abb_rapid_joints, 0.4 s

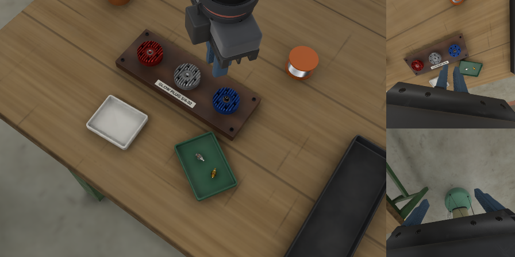R joints 105 31 -83 112 -73 98 -97, 641 3 235, 0 0 -100, 0 -100 0, 110. L joints 133 77 -129 89 99 -93 -111, 703 721 141, -1 0 -100, 86 -50 0, 14. Torso joints 540. Camera 873 446 619, -25 33 -91, 76 65 3
T_ROB_R: MoveAbsJ [104.7,30.6,-83.3,111.8,-73.2,98.1,-96.8], vmax, fine, tool0;
T_ROB_R: g_MoveTo 110.0;
T_ROB_L: MoveAbsJ [132.5,77.0,-128.7,89.3,98.7,-93.0,-110.8], vmax, fine, tool0;
T_ROB_L: g_MoveTo 14.2;
Set_torso [540.3];

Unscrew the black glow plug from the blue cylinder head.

T_ROB_L: MoveAbsJ [124.0,76.2,-124.6,86.2,97.7,-89.0,-150.6], vmax, fine, tool0;
